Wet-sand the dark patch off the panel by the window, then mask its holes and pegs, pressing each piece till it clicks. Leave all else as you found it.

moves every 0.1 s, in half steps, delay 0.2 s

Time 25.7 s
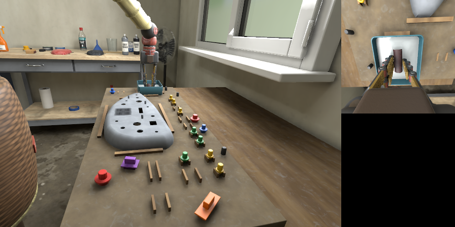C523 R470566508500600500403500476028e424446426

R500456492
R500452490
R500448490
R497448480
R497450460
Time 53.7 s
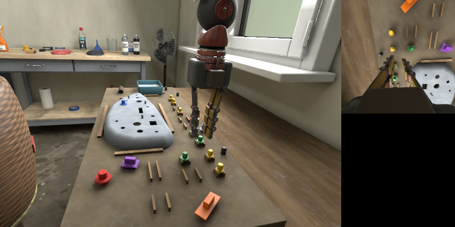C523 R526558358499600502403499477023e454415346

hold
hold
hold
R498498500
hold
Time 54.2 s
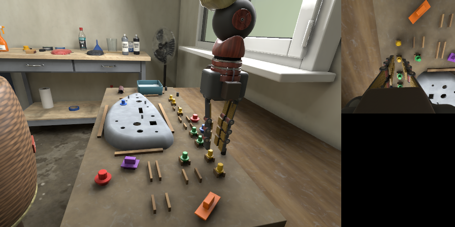C523 R530561355499600501403499477023e456417345

hold
hold
R496496501
hold
hold
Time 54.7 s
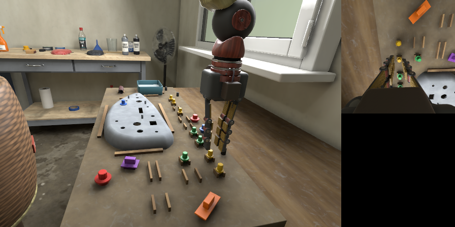C523 R530561355499600501403499477023e456418345

R495496503
hold
hold
hold
R494502501
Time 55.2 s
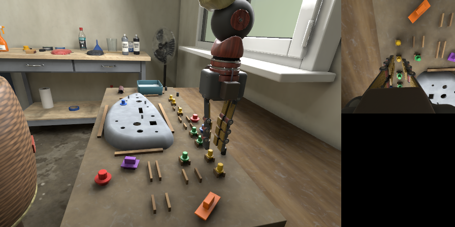C523 R530561356499600501403500477023e456417346

R491508504
R491514504
R494518501
R496518499
R498514498500500500477
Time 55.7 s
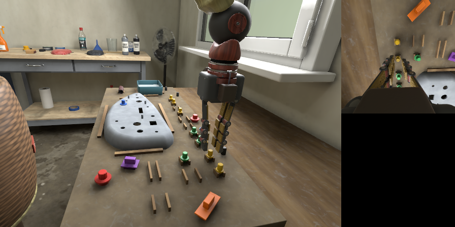C523 R529564356499600501403499477023e457419346

R498508500
R498506500
hold
hold
hold
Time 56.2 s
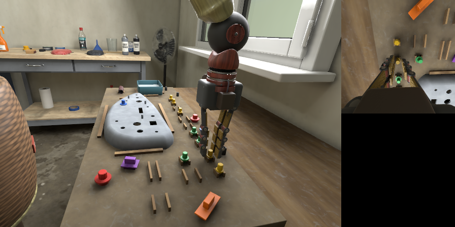C523 R529568356499600500403499477017e458421346

hold
hold
hold
hold
hold
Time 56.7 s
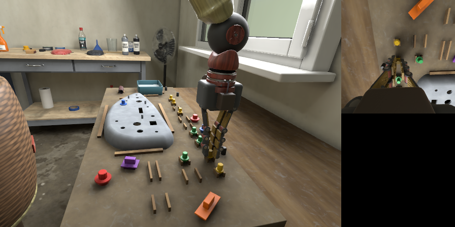C523 R529568356499600501403499477011e458421346

hold
R496484501
R494470501
R483458506
R468456513
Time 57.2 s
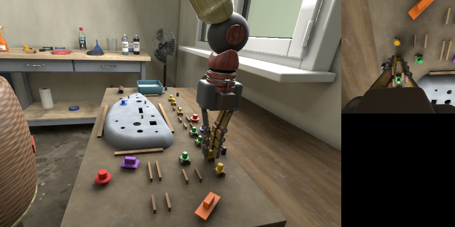C523 R529566356499600501403499477011e457419346

R441460528
R417466540
R398476548
R393482551
R389492552
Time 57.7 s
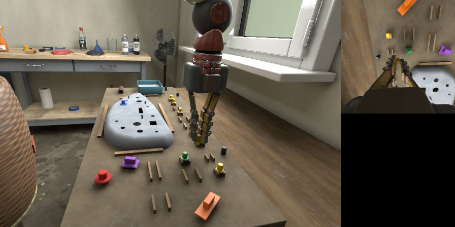C523 R516558362500600500403500477011e445408350

R389494552
R389496552
R389496552
R387498553
R389498552
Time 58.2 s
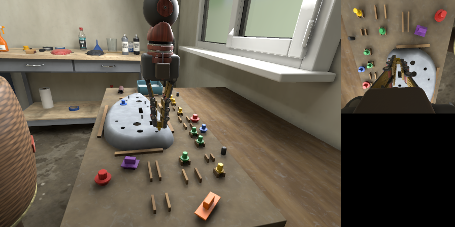C523 R488556375500600500403500477011e431399356

R396498548
R407498544
R428502533
R450504524
R476504512
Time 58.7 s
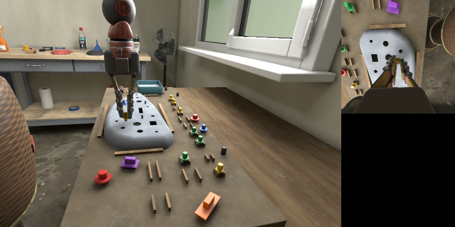C523 R462556387500600499403500477011e418395362

R492500502
hold
hold
hold
hold
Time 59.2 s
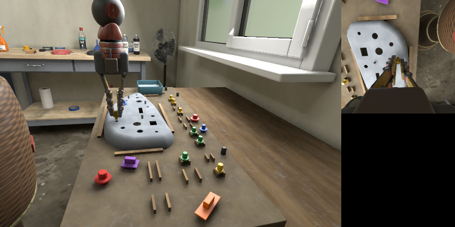C523 R458557389499600500403499477011e417395363

hold
R502498498
hold
hold
hold
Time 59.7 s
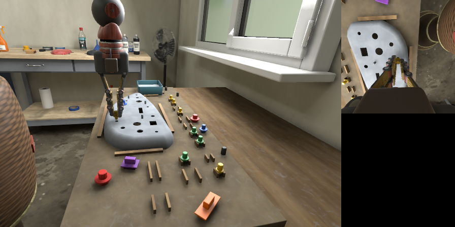C523 R458557389499600500403499477011e417395363

hold
hold
hold
R499500496
R499504496
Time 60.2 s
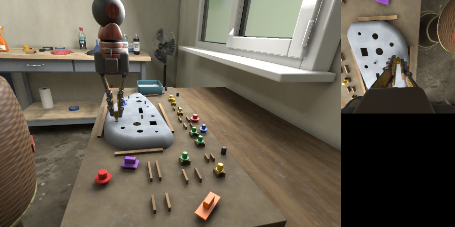C523 R458557389499600500403499477011e417395363

R499508496
R499510496
R500512498
R498514498
R497520497
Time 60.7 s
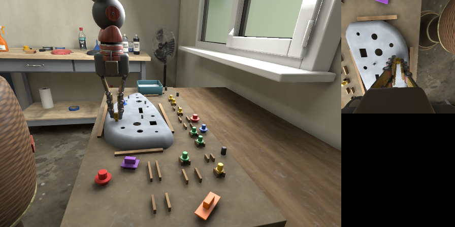C523 R458559389499600500403499477011e419396364

R495522495
R494528493
R492530492
R490536492
R488542491
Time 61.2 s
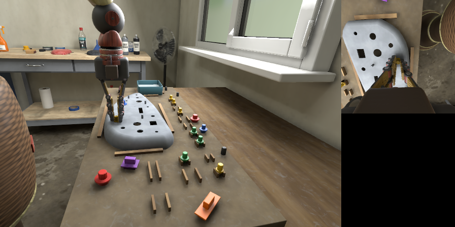C523 R458562389500600500403500477011e421398365

R488544491500500502500
hold
hold
R492524494
R497506497498500502512
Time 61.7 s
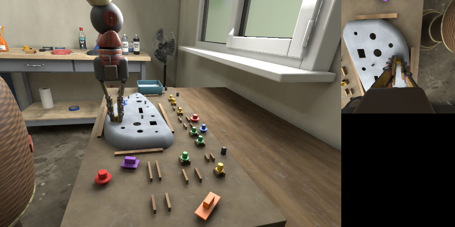C523 R458562389501600501403501477011e421398365

R499500496
R500496498
hold
hold
hold
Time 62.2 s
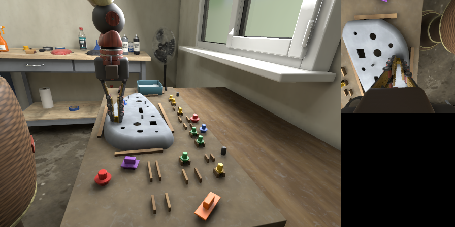C523 R458562389500600500403500477012e420398365

hold
hold
hold
hold
hold
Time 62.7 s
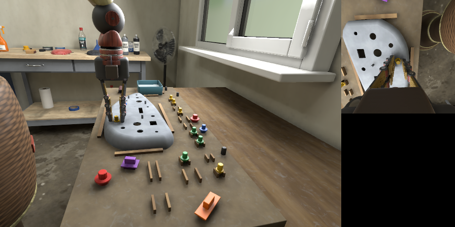C523 R458562389500600500403500477023e420397365

R500480498
R501466494500498500500
R506462482500488500500
R512476464500474500500
R524488445500458500500
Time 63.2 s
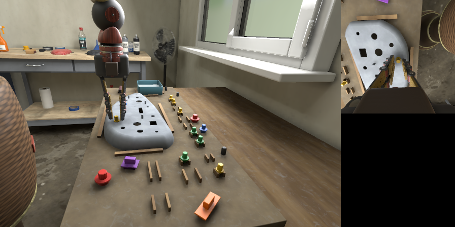C523 R458557388500600500403500476023e417394362

R531494431500446500500
R534496423500440500500
R535498418498436500500
R535498418498434500500
R537500418498434498500
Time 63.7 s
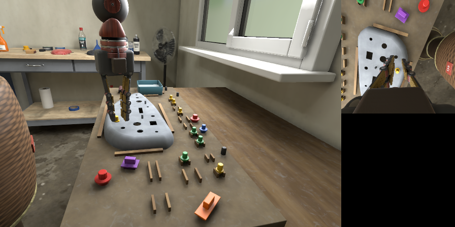C523 R465555373500600501421500439023e420393353

R537502420500436498500
R535506420498436498500
R534510424498438498500
R529518432498444498500
R521526450498458498500
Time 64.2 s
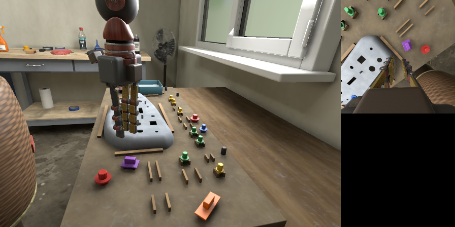C523 R474556353499600501466501406023e426396343

R513530466498472498500
R507520484
R499506496
hold
hold
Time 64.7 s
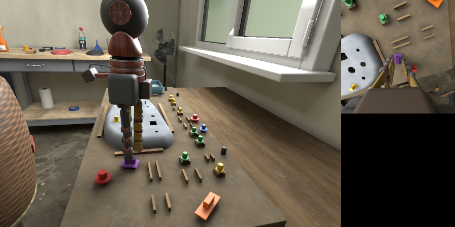C523 R479563344499600501493501400023e432400340

hold
hold
hold
hold
R496496501
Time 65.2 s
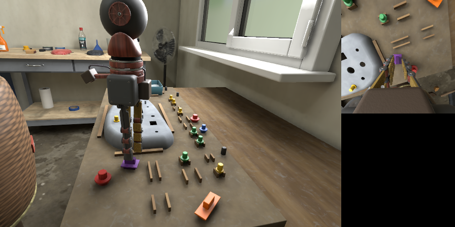C523 R479562344499600500493500400023e432400340

hold
hold
hold
R497508503
R495520505500502500500
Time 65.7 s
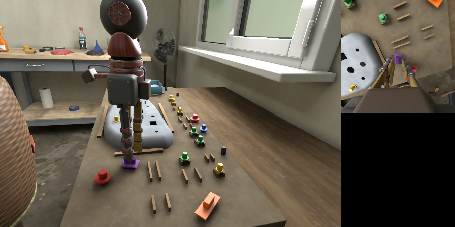C523 R479562344500600500493500400023e432400340

R495526503
R498522500500500500477
R498514500
R498506500
hold
